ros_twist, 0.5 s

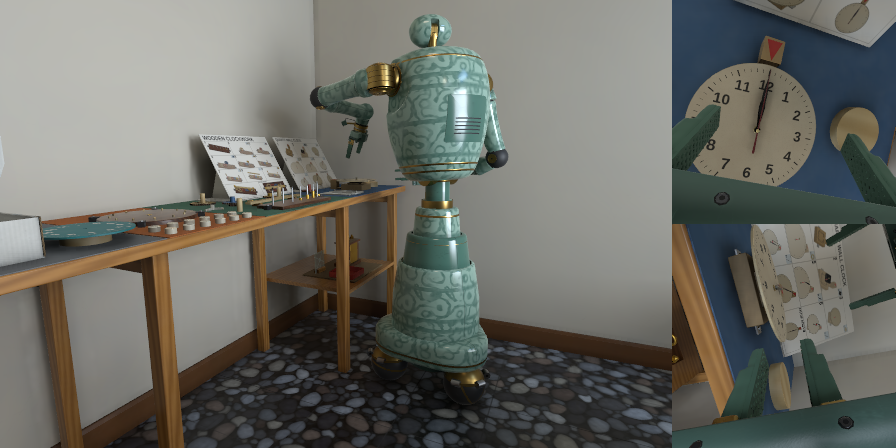R 394 -69 875, 67 74 -6, 5 4 100, 30. L 522 109 984, 41 8 -91, 58 -79 19, 110. Base. Camera -1364 1101 983, 89 -42 -17, -43 -90 -2

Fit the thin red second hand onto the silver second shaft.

finished: true
